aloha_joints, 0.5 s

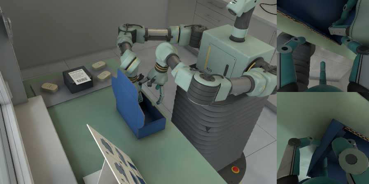R joints 91 35 -90 105 -125 110 131, 484 -152 11, 0 0 -100, 12 99 0, 7, tips 0 -14 131, 8 7 130, -6 8 131. L joints 101 1 -91 108 -119 96 47, 381 -118 66, 14 -14 -98, 84 -51 19, 105, tips 0 62 146, 52 -30 147, -52 -30 146. Torso joints 179. Base. Camera 955 639 839, -43 -65 -63, -85 52 4
[1.769, 0.010, -1.595, 1.885, -2.074, 1.670, 0.828, 0.74, 0.000, 0.062, 0.146, 0.052, -0.030, 0.147, -0.052, -0.030, 0.146, 1.582, 0.610, -1.575, 1.826, -2.181, 1.913, 2.292, 0.05, 0.000, -0.014, 0.131, 0.008, 0.007, 0.130, -0.006, 0.008, 0.131, 0.179, 0.000, 0.000, 0.000]

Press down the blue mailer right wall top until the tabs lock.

[1.822, 0.077, -1.558, 1.903, -1.975, 1.726, 0.751, 0.46, 0.000, 0.046, 0.146, 0.031, -0.018, 0.137, -0.030, -0.017, 0.136, 1.583, 0.609, -1.574, 1.834, -2.183, 1.916, 2.300, 0.15, 0.000, -0.024, 0.132, 0.016, 0.012, 0.131, -0.017, 0.013, 0.131, 0.179, 0.000, 0.000, 0.000]
